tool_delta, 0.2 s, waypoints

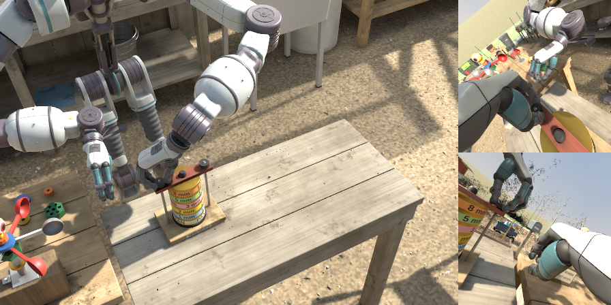R -436 1155 987, 13 79 -60, 16 -61 -77, 11, tips 22 42 154, 33 74 154, 9 74 154. L -258 1074 960, 0 100 -1, 99 0 13, 19, tips 29 -38 152, 35 -80 154, 9 -76 153. Base. Camera 2088, -4 71 70, 100 5 0

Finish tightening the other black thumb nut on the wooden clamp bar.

R500500500t500500500i500500500m500500500 L501501501500500515485t494466486i497521493m500514494 B500500500
